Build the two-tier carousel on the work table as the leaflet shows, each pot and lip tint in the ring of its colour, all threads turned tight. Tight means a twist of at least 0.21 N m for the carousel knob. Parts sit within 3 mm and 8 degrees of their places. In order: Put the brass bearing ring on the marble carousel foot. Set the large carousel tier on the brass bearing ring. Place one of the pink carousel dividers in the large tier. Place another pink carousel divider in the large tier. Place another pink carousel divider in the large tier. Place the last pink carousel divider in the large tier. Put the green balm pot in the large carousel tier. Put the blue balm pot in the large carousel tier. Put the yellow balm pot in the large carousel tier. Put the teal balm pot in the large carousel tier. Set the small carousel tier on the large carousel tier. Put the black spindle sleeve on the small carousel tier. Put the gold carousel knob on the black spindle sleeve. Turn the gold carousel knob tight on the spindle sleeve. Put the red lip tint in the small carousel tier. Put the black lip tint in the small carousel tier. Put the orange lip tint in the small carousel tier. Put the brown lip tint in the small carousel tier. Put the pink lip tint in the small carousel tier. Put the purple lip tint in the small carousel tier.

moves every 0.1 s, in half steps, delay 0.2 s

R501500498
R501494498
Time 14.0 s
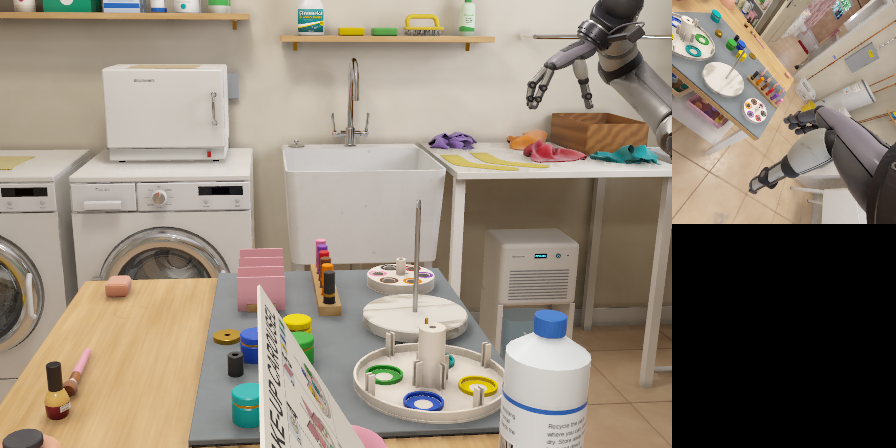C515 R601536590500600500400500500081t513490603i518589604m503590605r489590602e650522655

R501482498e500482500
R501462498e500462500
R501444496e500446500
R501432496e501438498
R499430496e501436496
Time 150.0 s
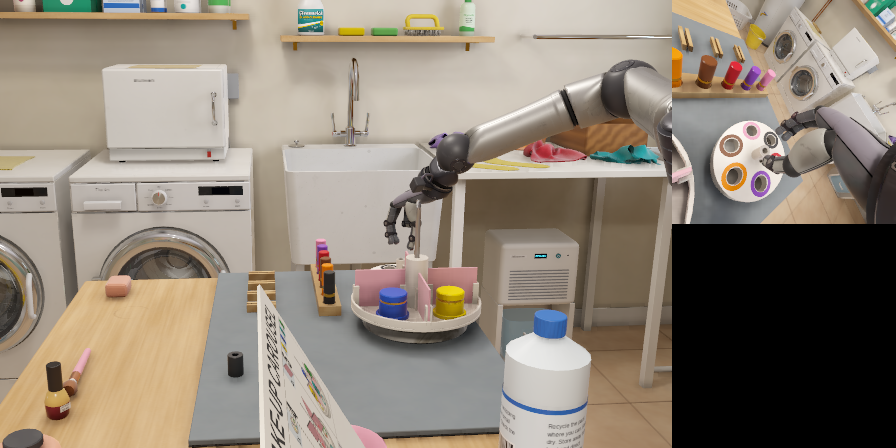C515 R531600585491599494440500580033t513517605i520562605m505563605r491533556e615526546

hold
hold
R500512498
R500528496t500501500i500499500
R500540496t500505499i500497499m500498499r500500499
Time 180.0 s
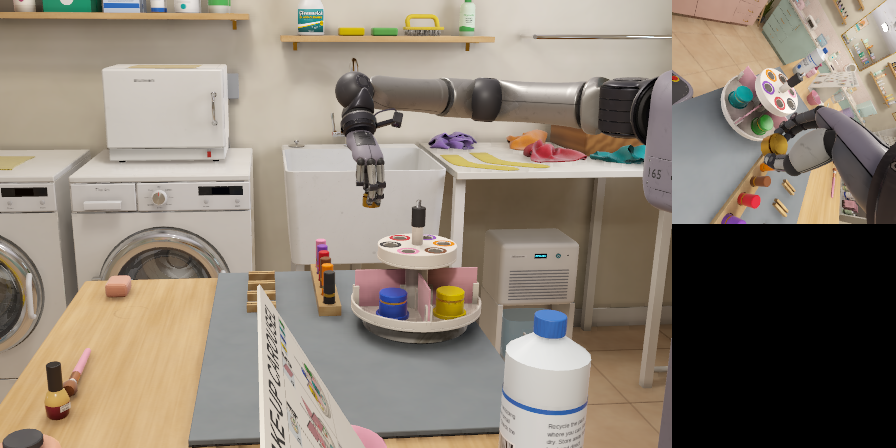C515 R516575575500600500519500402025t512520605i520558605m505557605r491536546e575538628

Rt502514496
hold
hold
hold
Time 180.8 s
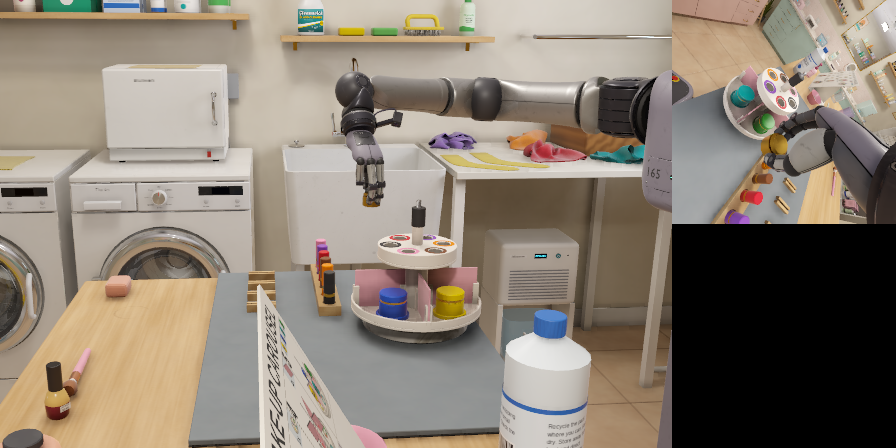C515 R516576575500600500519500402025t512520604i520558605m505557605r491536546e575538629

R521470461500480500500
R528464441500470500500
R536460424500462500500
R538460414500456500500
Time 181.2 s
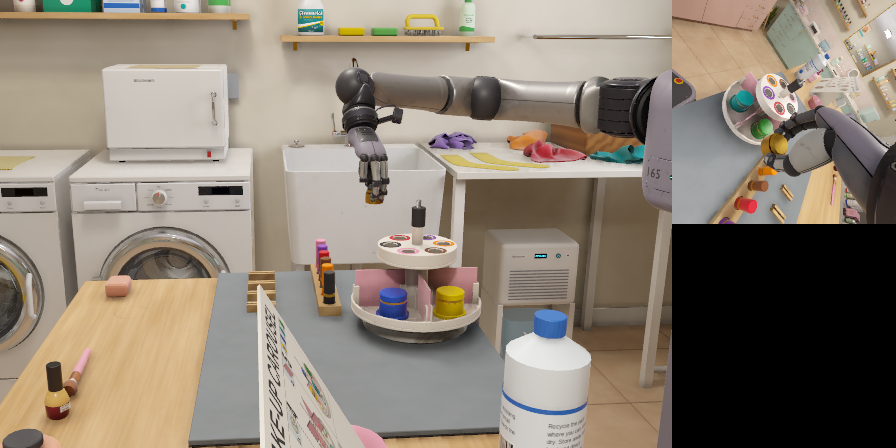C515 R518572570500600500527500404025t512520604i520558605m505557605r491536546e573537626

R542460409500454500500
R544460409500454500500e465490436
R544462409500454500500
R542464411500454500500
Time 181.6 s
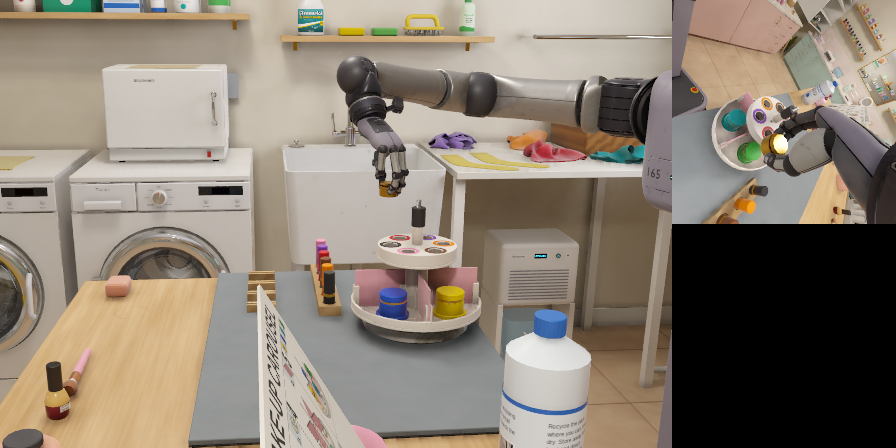C515 R524566556500600500550500413025t512520604i520558605m505557605r491536546e568534618

R540468413500456500500
R539474420500460500500
R531490437500468500500
R524502456500478500500
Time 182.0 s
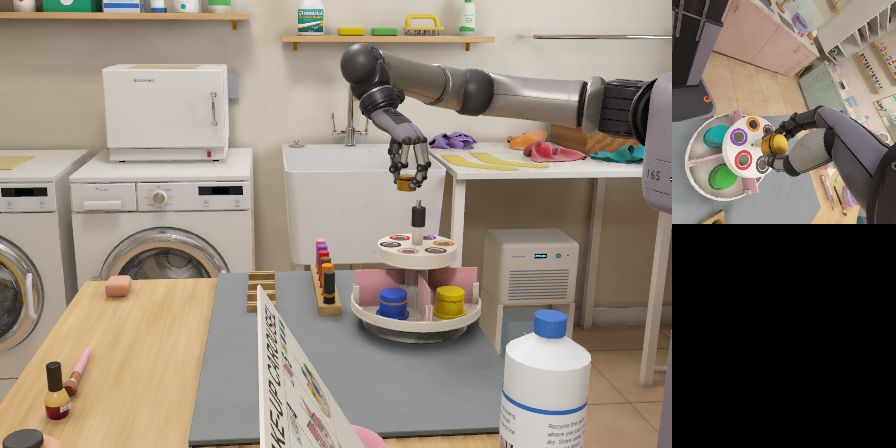C515 R530561543500600500569500428025t512520604i520558605m505557605r491536546e564532607

R515508476500486500500
hold
hold
hold
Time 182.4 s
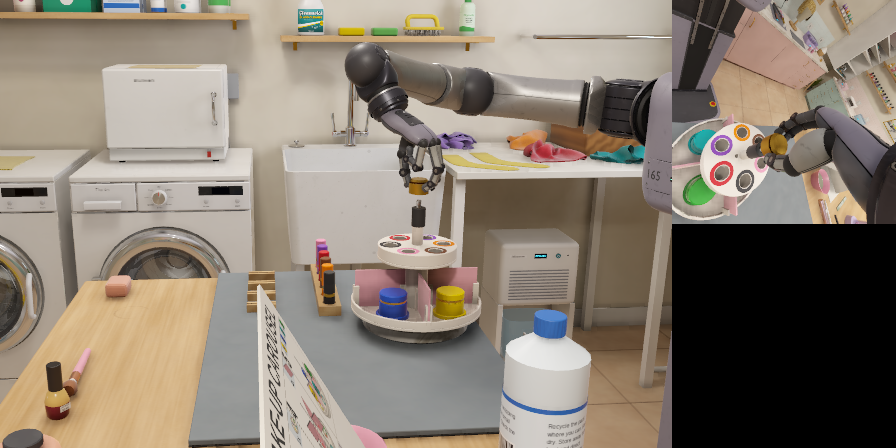C515 R533562537500600500577500436025t512520604i520558605m505557605r491536546e562532602

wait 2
R502498498
R502502498
R502506498500500502500
R502510498
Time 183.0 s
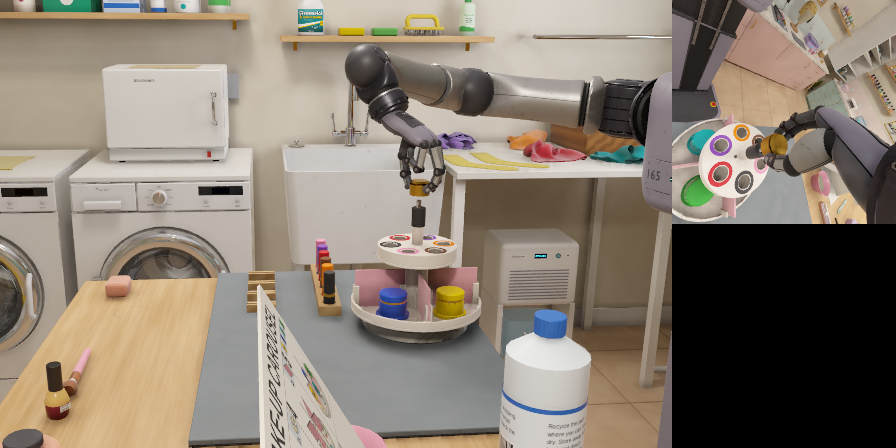C515 R533562537500600500577500436025t512520604i520558605m505557605r491536546e562532602

R502512500
R502514500
R504514499
R504512499
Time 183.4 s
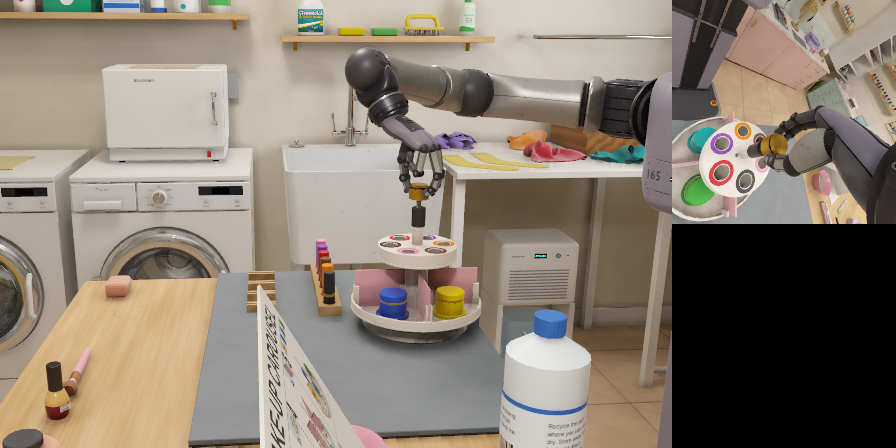C515 R532565537500600500577500436025t512520604i520558605m505557605r491536546e562533602

hold
hold
hold
R502498500500514500500e504508514
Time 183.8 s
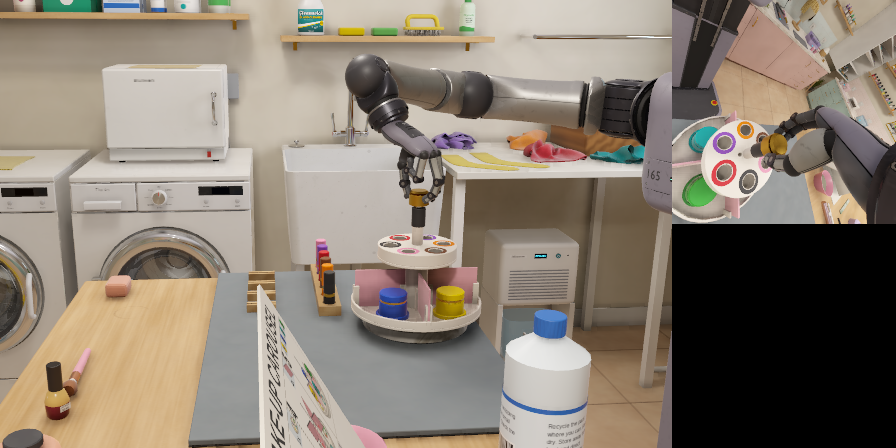C515 R533566537500600500577500436025t512520604i520558605m505557605r491536546e562534603

R502498500500532500500
R502498500500566500500t502513497i499493498
R502498500500598500500t502512497
R502498500500620500500m499494498e540496595
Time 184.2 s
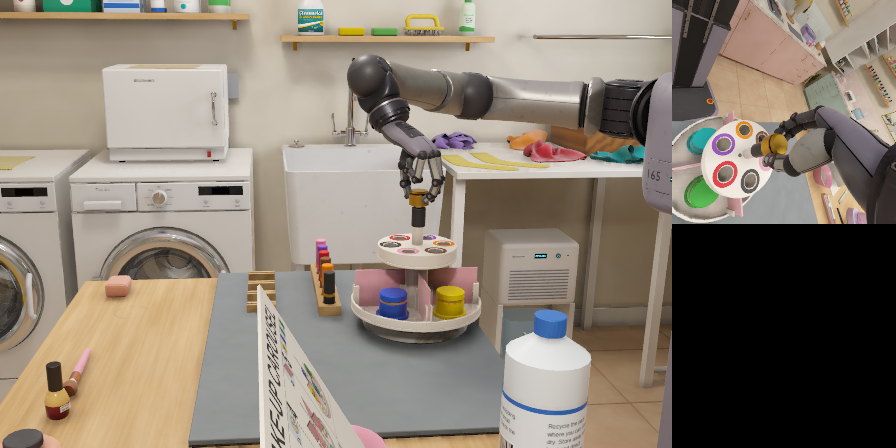C515 R533566537500600500567500425025t512520604i520558605m506557605r491536546e563534606

R502498500498632500500
R504498499498636500500e544488581
R504498497496636501500
R504498497496636501500
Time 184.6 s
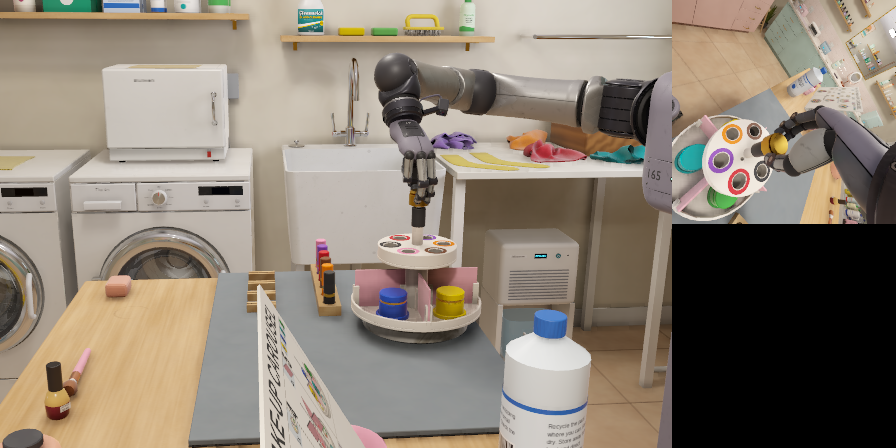C515 R532566537500600502504502400025t513520604i520558605m505557605r491536546e569533620

R504498497496636501500e515480520
R504498497496636501500
R504498497496636503500
R504496497498636502500t503511498i499493499e473476449
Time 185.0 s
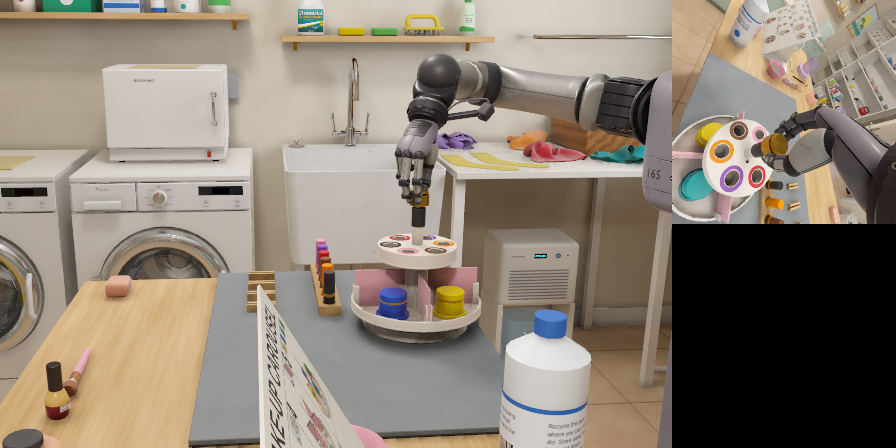C515 R533566537501600501436502424025t512520604i520558605m505557605r491536546e573529625

R504496497498638502500
R501498496500638502500
R501498496501638504500
R503498495503638504500e470456387
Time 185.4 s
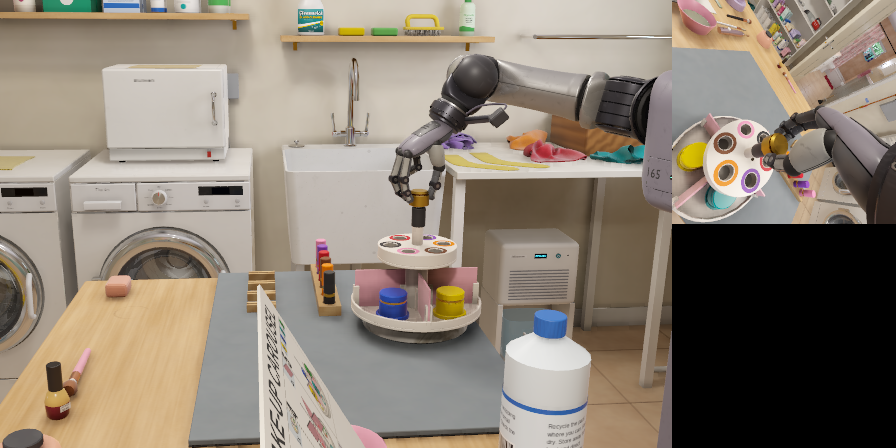C515 R533566537502600499401502488025t512520604i520558605m505557605r491536546e568525616

R503498495502638502500e485430383
R504498497502638502500e499416381
R504498497504638501500e513410379
R502498498504638501500e525416379
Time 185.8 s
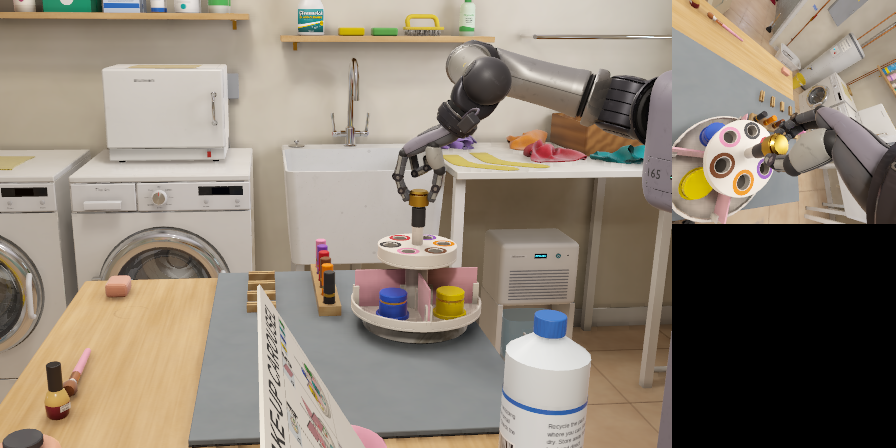C515 R533566537501600499419502558025t512520604i520558605m504557605r491536546e564516598

R502498498504638501500e531430380
R502498498502638502500i499494498e536446386
R502498498500634502500t501508498i500495499m500496499e533462394
R500496498500610502500t500503500i500499500m500499500e527478417
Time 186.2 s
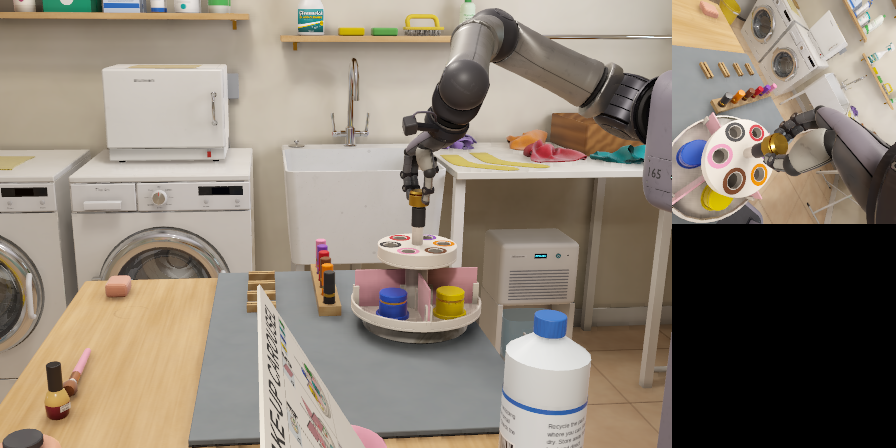C515 R533566537501600500480500598025t513520605i520558605m505557605r491536546e568504580

R499496496500578502500t499500500i500501500m500501500e522488440
R499496496500534502500t500498500i500502500m500502500e519486461
R501498496500492500500t501497500i500504500m500503500e527474474
R502498498500442500500t501496500i500505500m500504500e538452486
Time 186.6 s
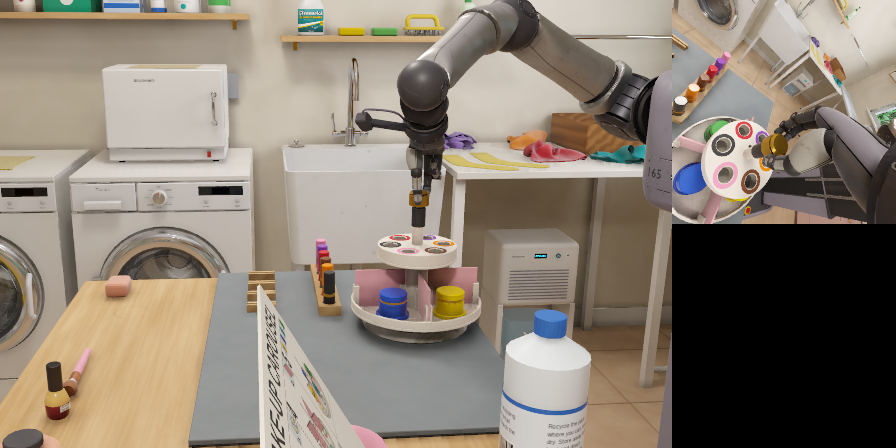C515 R533566537500600500529500596029t512518605i520560605m505559605r491536546e572501569

R502498500500402500500m500504500
R504496499500376500500
R504496501500364500500r500499503e534440558
R504496501500360500500r500498505
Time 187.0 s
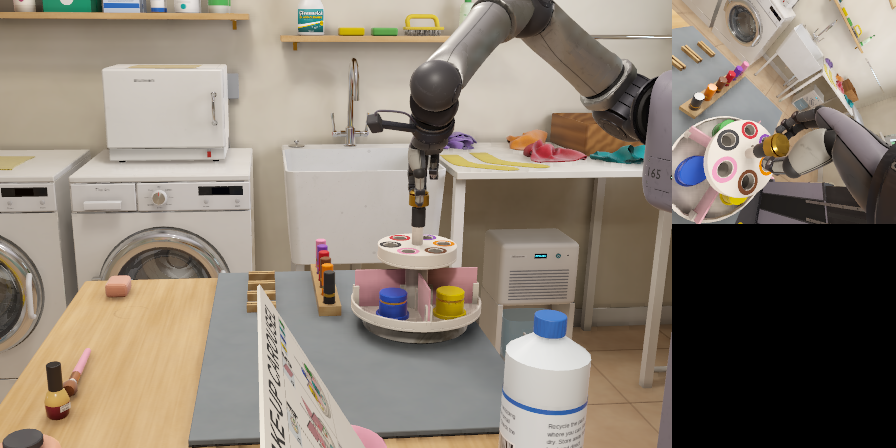C515 R532566537500600500488500599037t512515605i520564605m505563606r491536546e578493568

R504498499500360500500r500498506e523460592
R504498497500360500500i500499500m501500500r500499505
R505498495500360502500t500501500r500500504e512486615
R506498497500360502500r500500503
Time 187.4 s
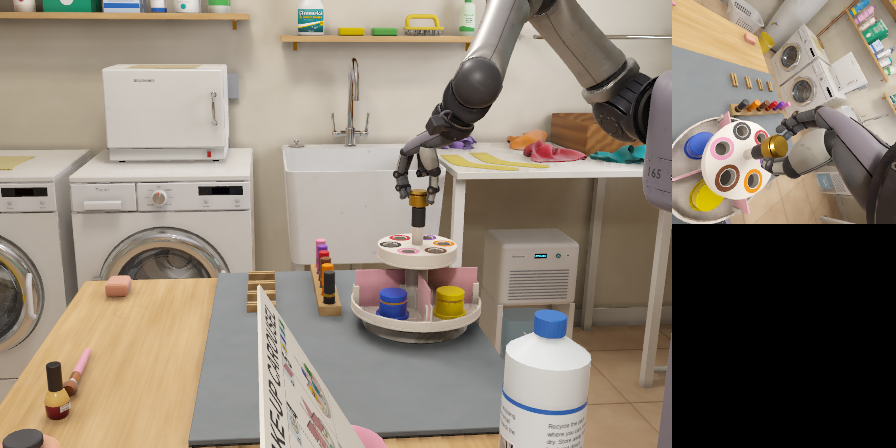C515 R532566537500600500422500563037t512514605i520564605m505564606r491534552e582486581

R506498497500358502500
R504498497500358500500e498538632
R504498497500360500500
R502498500498368502500
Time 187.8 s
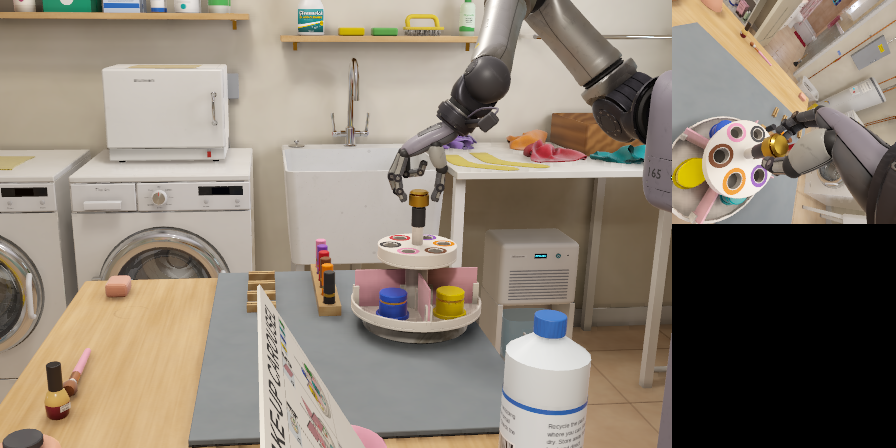C515 R533566537501600500400501490036t512515605i520563605m506564606r491534555e583487601

R500498500498378502500e481580596
R498498498499384504500
R498498498498386502500
R498498498498386502500
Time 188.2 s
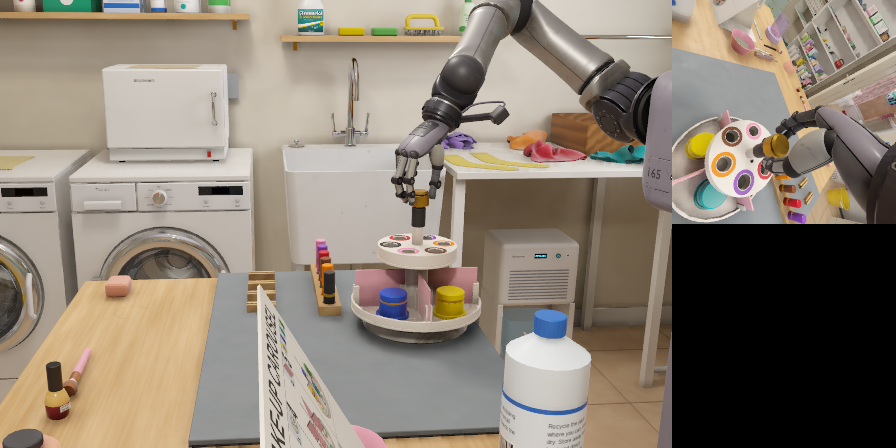C515 R533566537501600501430501429036t512515605i520563605m506564606r491534555e581498617

R498498500498378502500
R500498500498368502500
R502498500498362500500
R504498497496362501500t500505500i500495500m500495500
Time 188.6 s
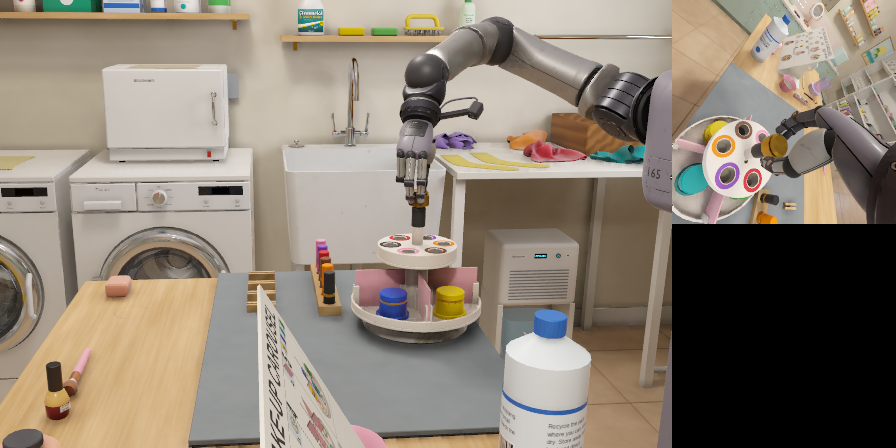C515 R532566537500600502488502401036t512515605i520563605m506564606r491534555e574512620

R503498495496386499500m500494500e456536432
R503498495496418501500t500505500i500495500
R504498497498452500500t500502499i499499499m500499499
Rt500506499i499498499m500499499r500500499
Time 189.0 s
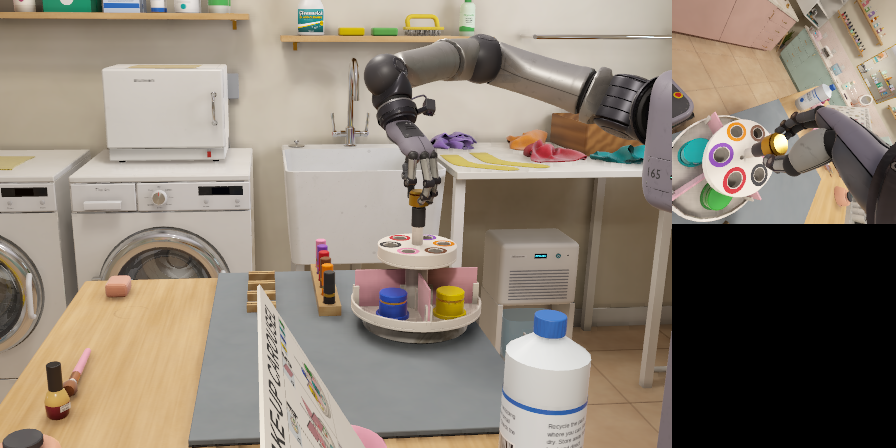C515 R532566537500600500550500414028t513519605i520560606m506559606r491534555e567519611

Rt500510498i499496499m500497499r500500497
Rt500511497i500495499m500496498
Rt500511497i500494499m500494498
Rr500500498
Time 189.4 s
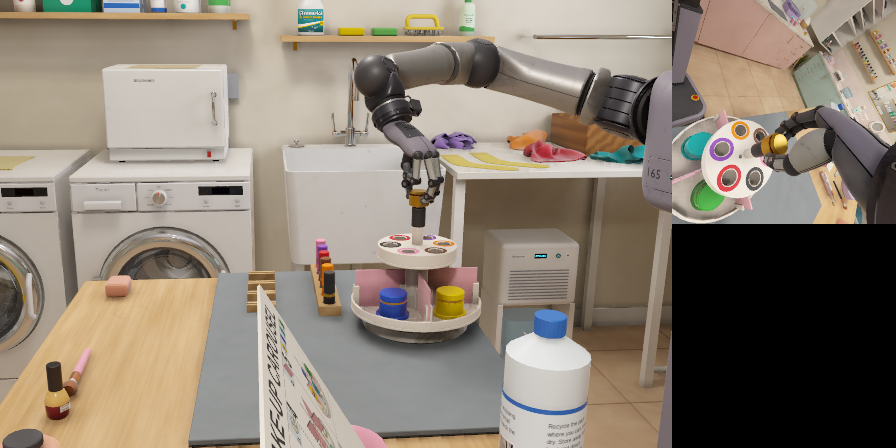C515 R532566537500600500559500419026t513520604i520559605m506559605r491534553e566519608

Rr500500498
Rr500500498
Rr500500498
R504498497
Rr500501498
hold
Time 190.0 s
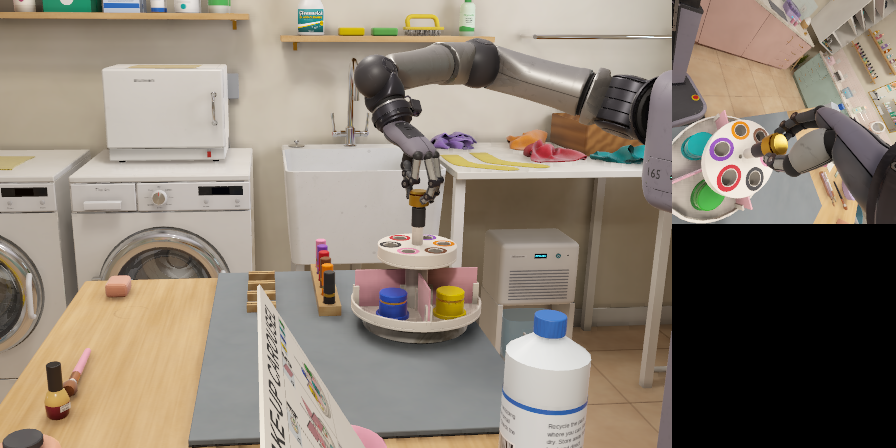C515 R533566537500600500559500419026t513520604i520558605m506558605r491535549e566519608

hold
R504498497500512500500r500501498
R504498497500532500500
R504498499500568500500
R504498499500600500500
R504498499500624500500e549466572
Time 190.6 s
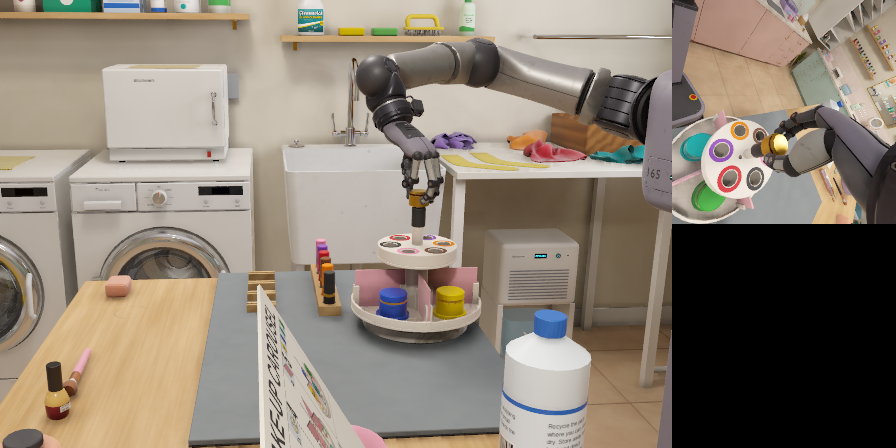C515 R533566537500600500551500414026t512520604i520558605m506558605r491536547e568518612

R504498497498634500500
R503496495496630501500
R503496495496622501500
R505496495496616501500
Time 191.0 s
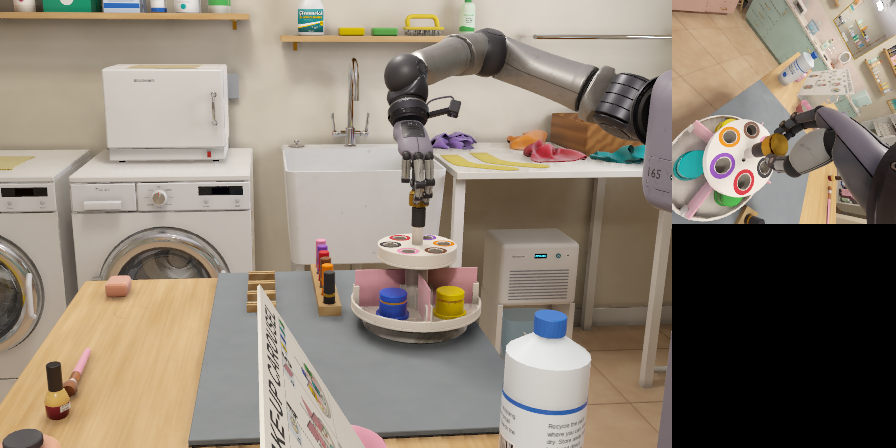C515 R533567537500600502479502402026t511520604i521558605m506558605r491536547e575511621

R504498497498614500500t503512498m499495499
R504498497498614500500
R504498497498622500500e543396389
R502498498500630500500t505511498
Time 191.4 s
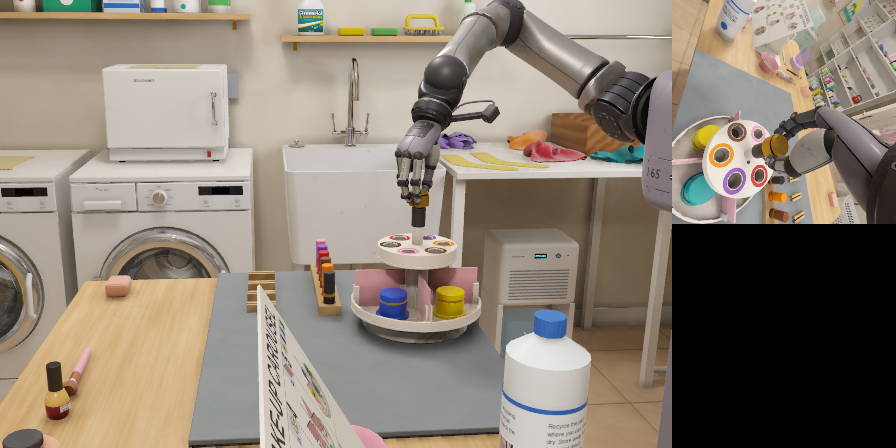C515 R533567537500600501425501434025t510520604i520557605m505558605r491536547e583493613

R502498498500638502500
R500498498500642502500e515464365
R502498498501644504500
R502498498502642502500
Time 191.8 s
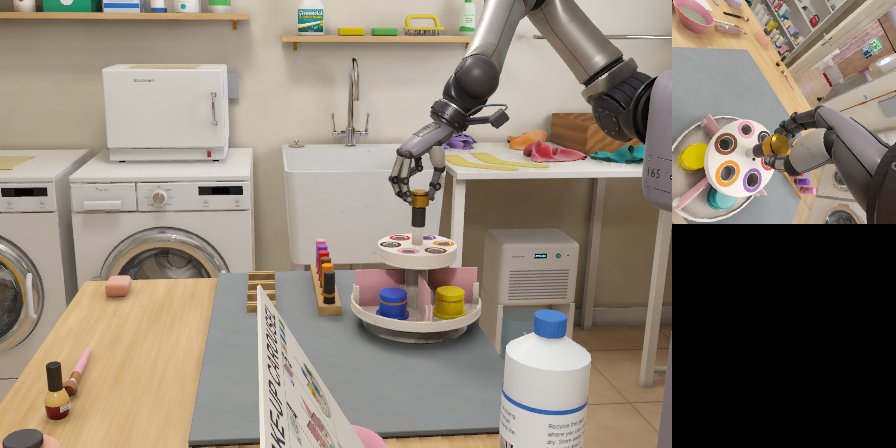C515 R533566537501600500400501500025t512521604i520558605m505559605r491536547e587482593

R502498498502642502500
R501498496502642500500
R503498495502642500500e476544400
R503498495502642500500
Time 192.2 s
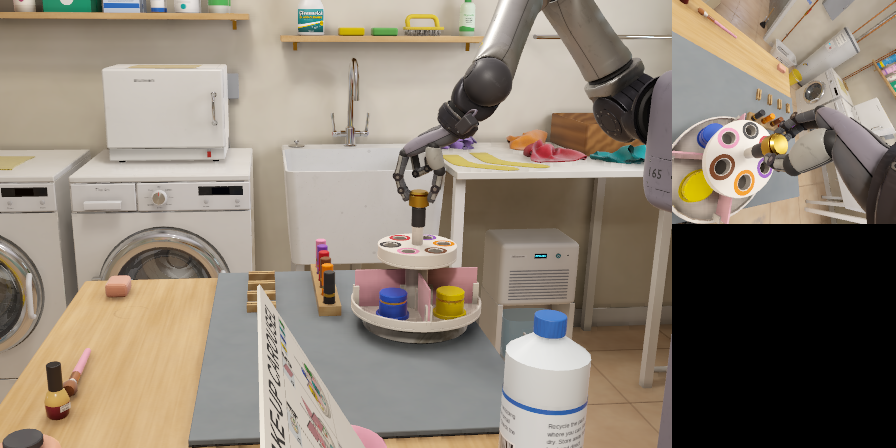C515 R533566537500600499422500563025t512520605i520558605m505558605r491536547e587483574

R504498497502642498500
R504498497500638498500t502509498i499497499m500497499e458568449
R504498497500612498500t501503500i500499500m500499500
R504498497500578498500t500499500i500501500m500501500e482538470
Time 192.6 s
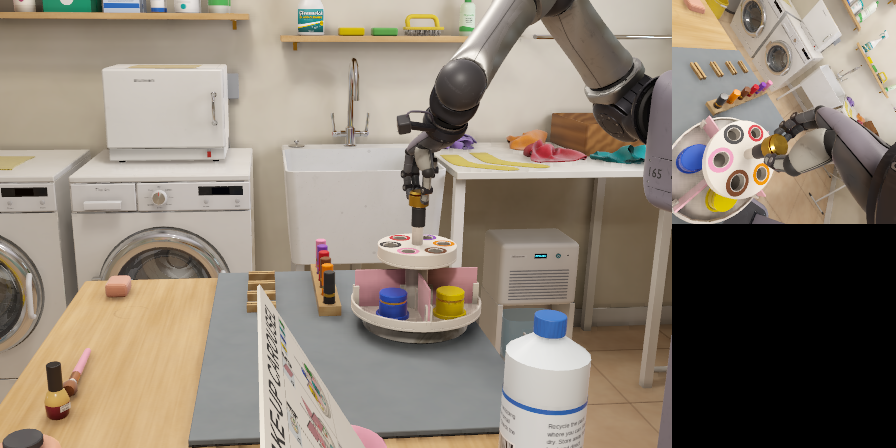C515 R533566537499600500489500599025t512520604i520557605m505558605r491536547e582491562

R504498497500534498500t501498500i500502500m500502500
R505500495500492498500t501497500i500504500m500503500
R505500495500442498500t501496500i500504500m500504500
R504498497500402500500i500503500
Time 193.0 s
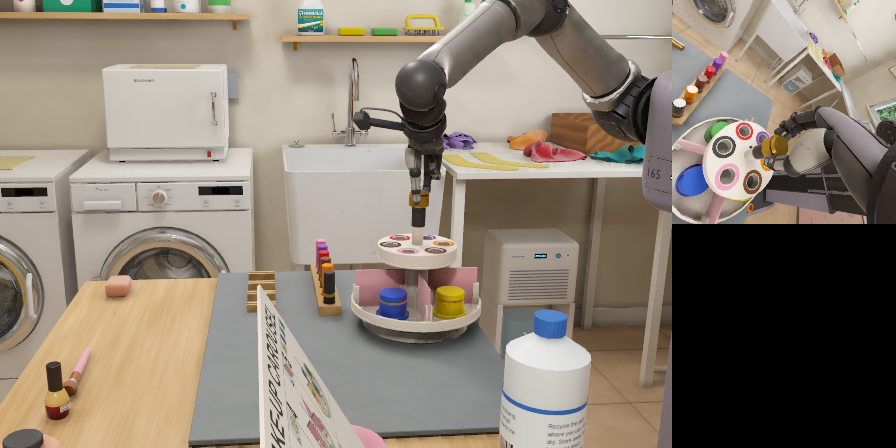C515 R532566537499600500528500596030t512517605i520560605m505560605r491536547e580495559

R504498499500376500500t500498500r500499503e544438536
R504498499502364500500i500501500r500498505
R506498499502360500500r500498507e534442572
R504498497502360500500m501500500e525452589
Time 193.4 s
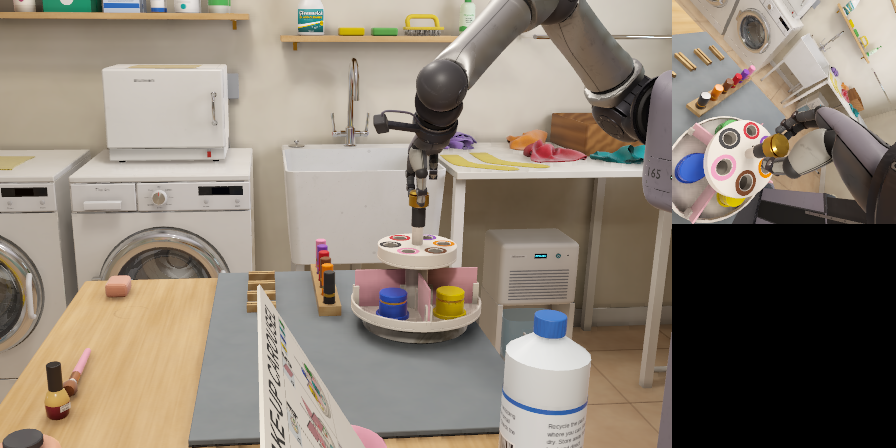C515 R532567537500600500470500595036t512514605i520563605m505563605r491535549e586487563

R506498497500360500500t501501500r500500504
R505498495500360500500e512472611
R506498497500358500500
R506498497500358500500
